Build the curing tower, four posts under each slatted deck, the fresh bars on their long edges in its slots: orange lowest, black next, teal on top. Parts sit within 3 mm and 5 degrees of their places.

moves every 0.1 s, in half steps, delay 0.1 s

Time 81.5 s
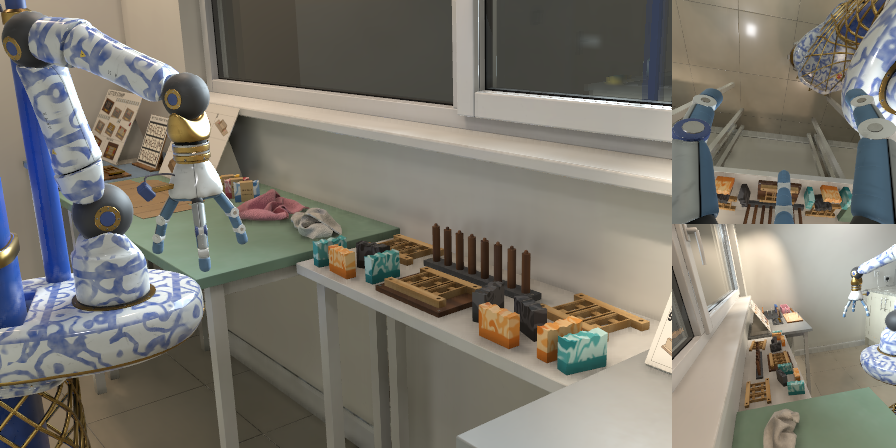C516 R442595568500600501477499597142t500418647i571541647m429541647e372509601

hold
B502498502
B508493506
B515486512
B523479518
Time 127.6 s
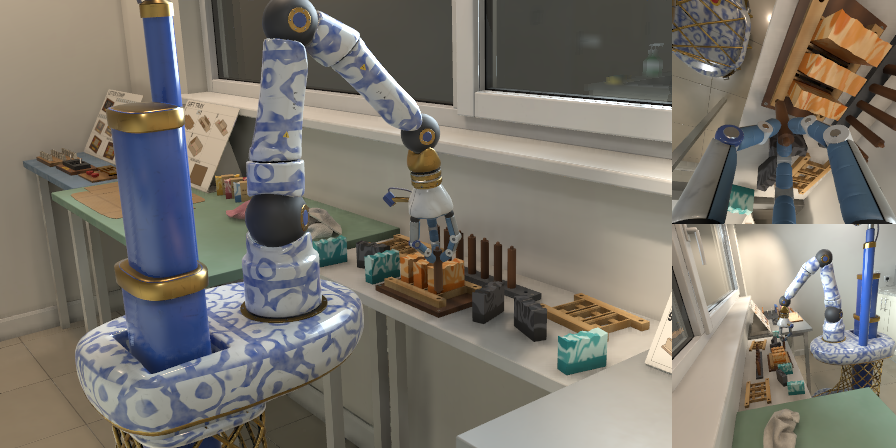C516 R545624631511599508588487546011t500487645i512507645m488507646e482507605

R501512498497500503500
R500512500497500503500
R500508500
R500508500
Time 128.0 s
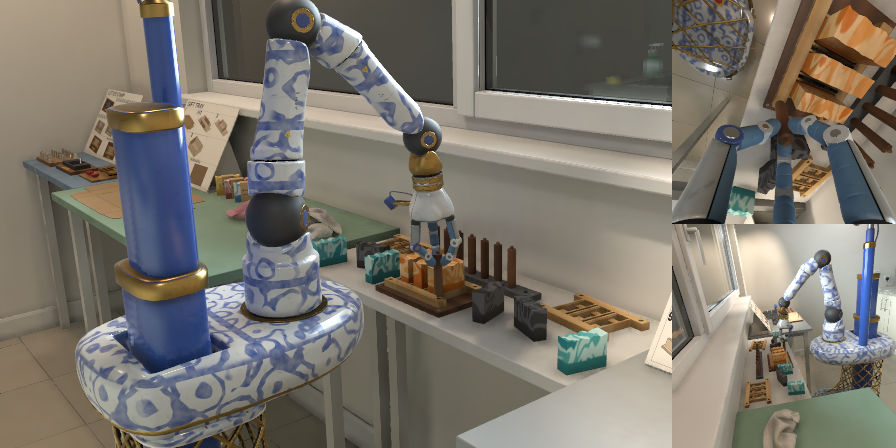C516 R545626631509599506588489547011t500487645i512507645m488507646e483508608

R500508500
R500506500
R500504500
hold
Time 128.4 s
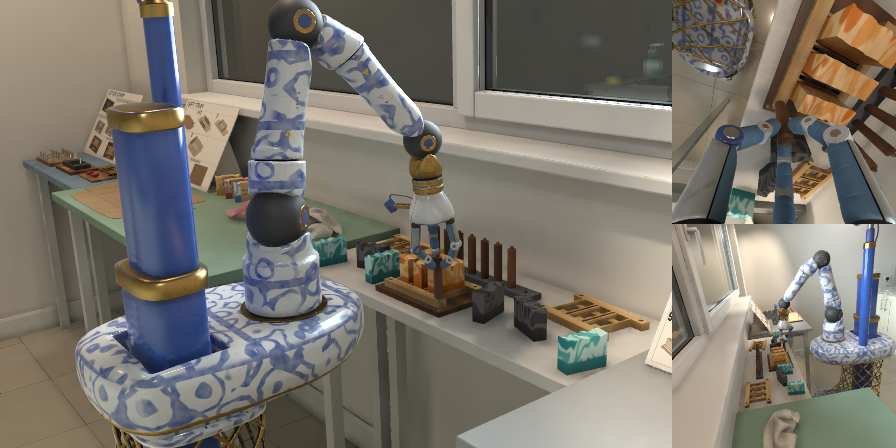C516 R545628631509599506588489547011t500487645i512507645m488507646e484509610

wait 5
R501500498
R501502498
R500506500t500518490i477488485m523486483
Rt500506497i492496496m509495496
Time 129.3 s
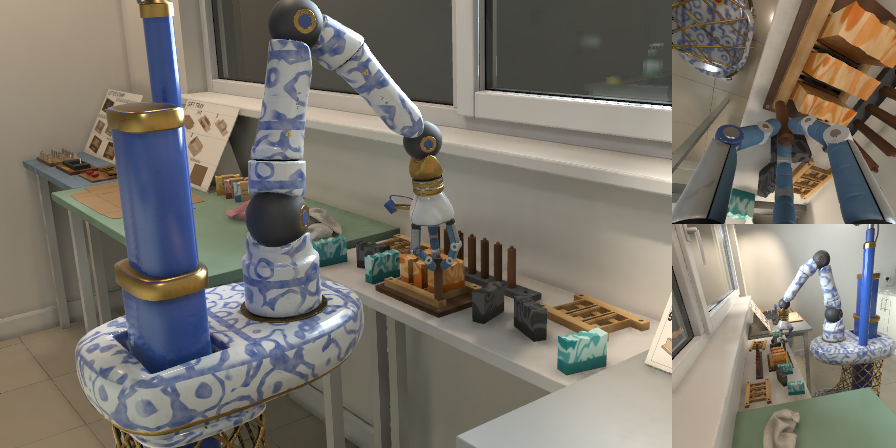C516 R545628631509599506588489546011t500487645i512507645m488507646e485509610

Rt500499500i501500500m499500500
Rt500499500i501500500m499501500
Rt500498500i501501500m499501500
Rt500498500i501501500m499501500
Rt500494500i505503500m495503500
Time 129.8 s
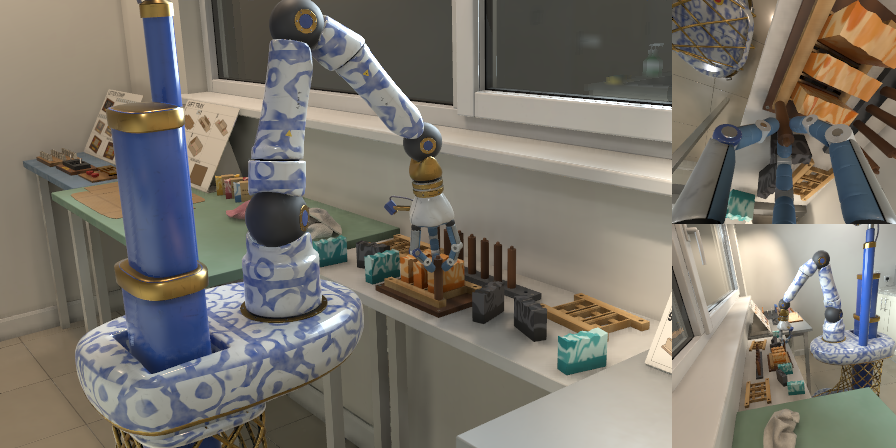C516 R545629631509599506588489547016t500485646i514508646m486509647e485509610

Rt500488500i511506500m489506499
Rt500488501m489506500
Ri508505500
Rt500496500
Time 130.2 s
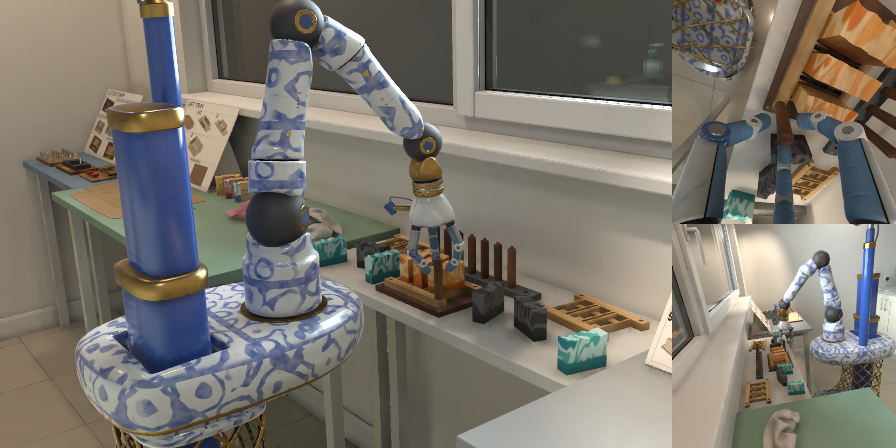C516 R545629631509599506588489547038t500473646i524513646m477514646e485509610

Rt500498500
R500496500
R500478500
R502454501
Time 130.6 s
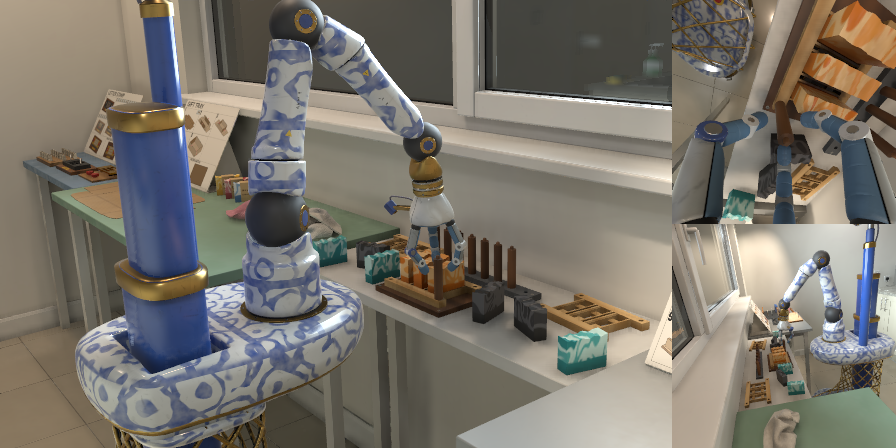C516 R545628631509599506588489546044t500470647i526515646m474515646e485509610

R506428502i500500501
R514412508t500503500i499499501m502499500
R538416517500500500500t500504500i497498500m504498500
R563430531501500498500t500501500i499499500m501499500
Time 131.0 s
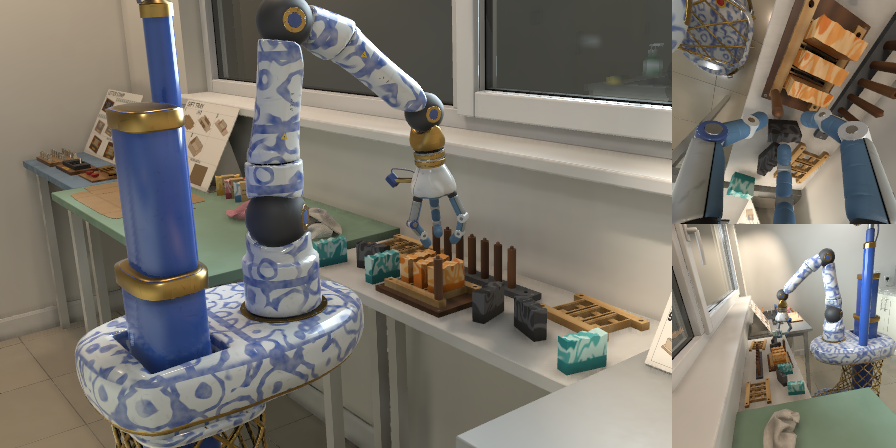C516 R547615632509599506588489547044t500471647i526515647m474515646e480506599

R583462541t500507498i490495497m509494497
R593488547t500501500i498499500m501499500e545532616
R601512550501500498500t500505499i494497498m506496498e560544617
R599526549501500496500t500498501i502501501m498502501
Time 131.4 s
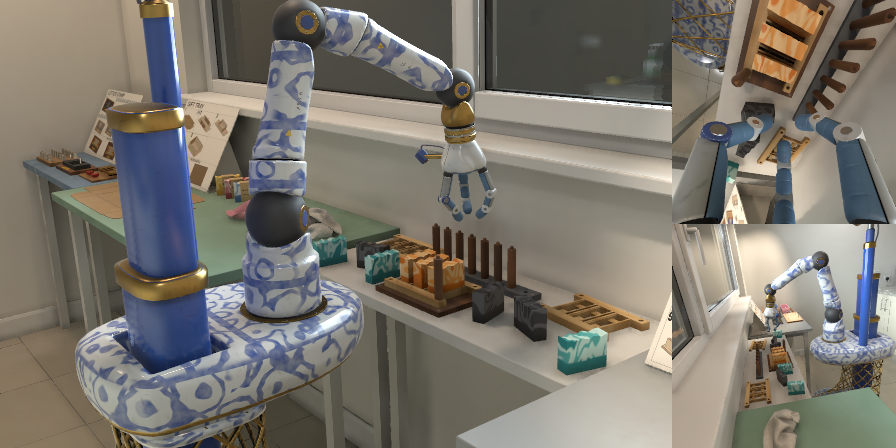C516 R565605641509599507588489547031t500476646i520512646m480511645e486510613

R594538545m498501501
R585546541
R558550527
R531548514
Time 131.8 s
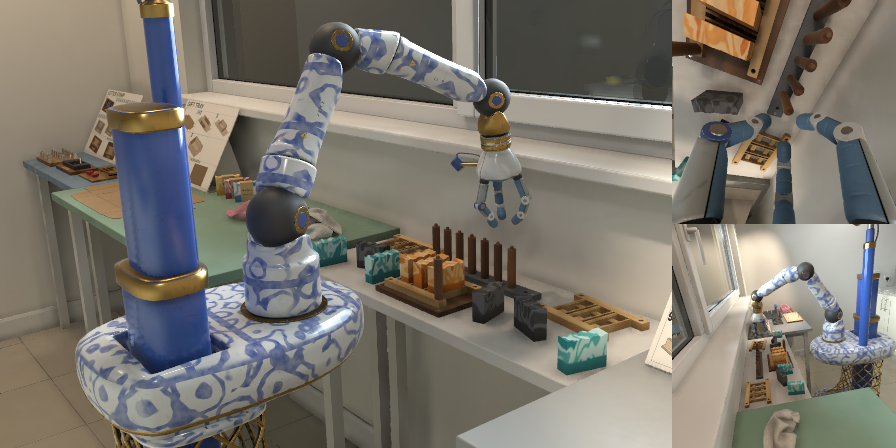C516 R583613651510599507588488546034t500475646i522512646m479512646e501521631

R513532505
R506516502
R502506501
R502502501501500498500
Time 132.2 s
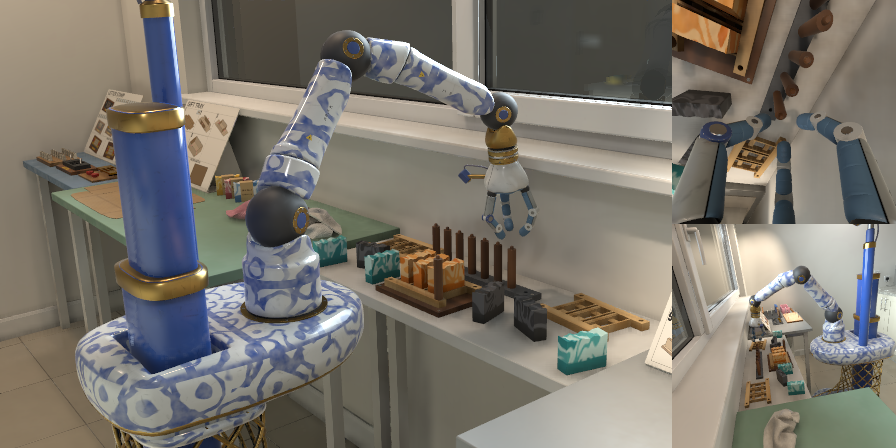C516 R586619652510599508588487546034t500475647i522513646m478512646e506525634

hold
hold
hold
R498518499
R498536499502500501500
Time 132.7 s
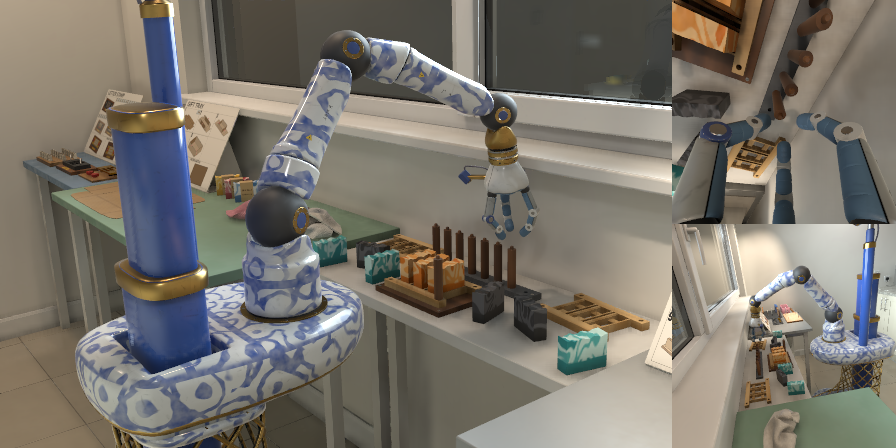C516 R586619652511599508588486546034t500475647i522513646m478512646e506525634

R500542500
R501540498
R500534500e508512514
R500528500t500503500i498499500m502499500e504510512
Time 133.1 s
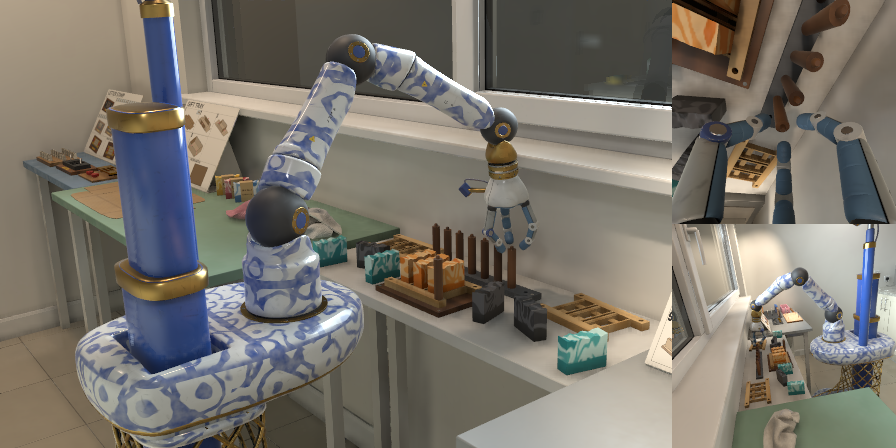C516 R586626652511599509588487546034t500475647i522513646m478512646e508527635

R500518500t500505500i496498500m504498500
R498510499
R500504500t500505500i496498500m504498500
Rt500505500i496498500m504498500
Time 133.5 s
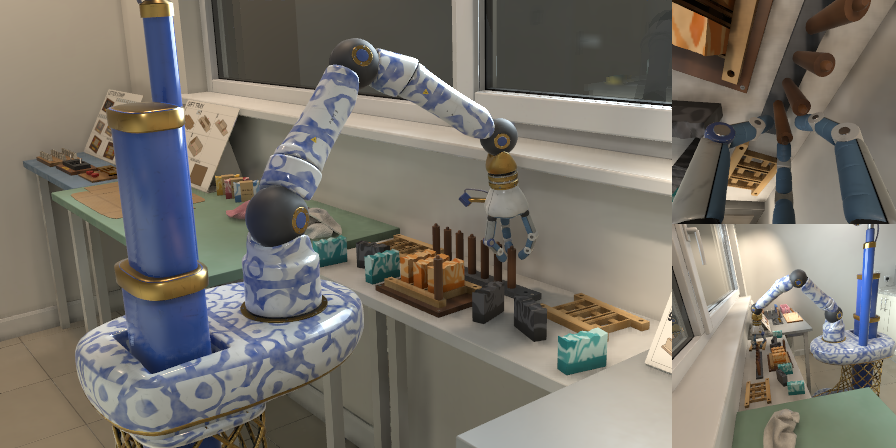C516 R586632652511599509588486546028t500479647i519511646m481511646e509529637

Rt500505500i496498500m504498500
Rt500505500i496498500m504498500
Rt500505500i496497500m504498500
Rt500505500i496497500m504497500
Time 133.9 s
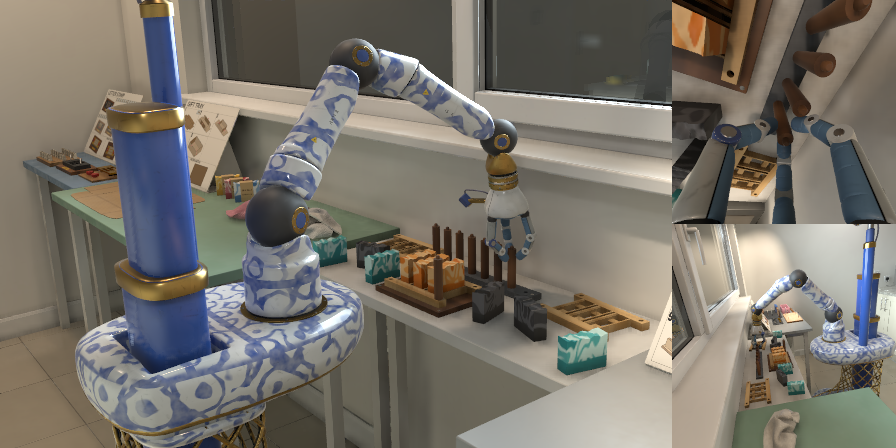C516 R586632652511599509588486546018t500484647i515509646m485509647e509529637

Rt500501499i499499499m501499499
Rt500510494i487492492m513492492
Rt500519488i476486482m525486482
Rt500525484i470483476m531482475
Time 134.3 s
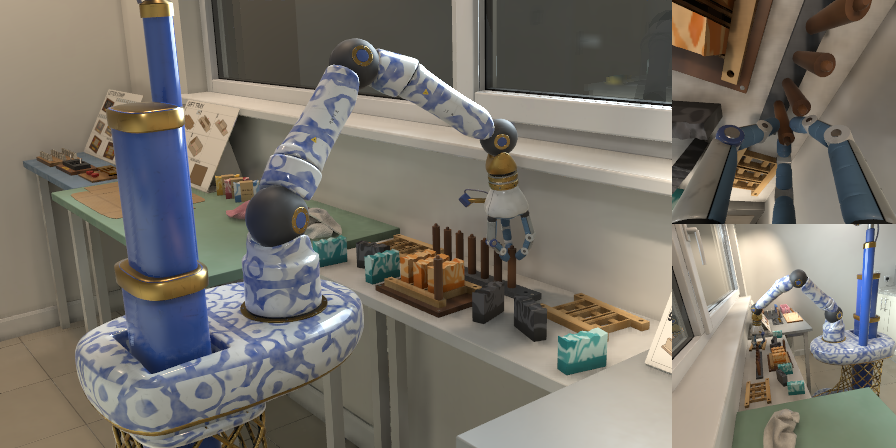C516 R586632652511599509588486546014t500486646i513508646m486508647e509529637

R498496499
R496478499
R490456498m530483477
R465438502i471484478
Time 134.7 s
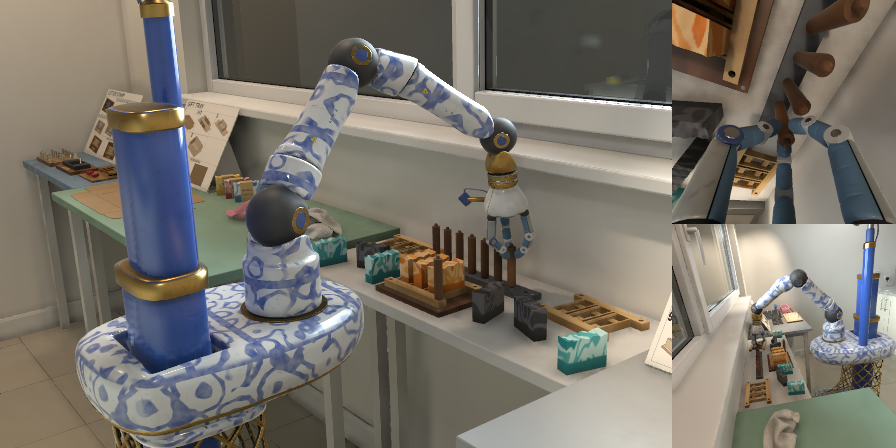C516 R586631652511599509588486546011t500488645i512507645m487507646e509528636

R438430506
R414432512
R402440516
R396448520
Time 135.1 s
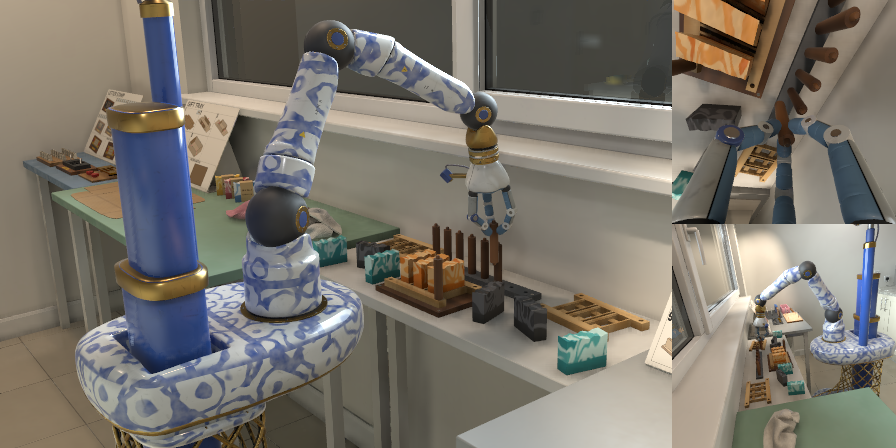C516 R577618652511599509588486546011t500488645i512507645m487508646e496519630

R393452523499500502500
R392456525
R390460524
R390468524
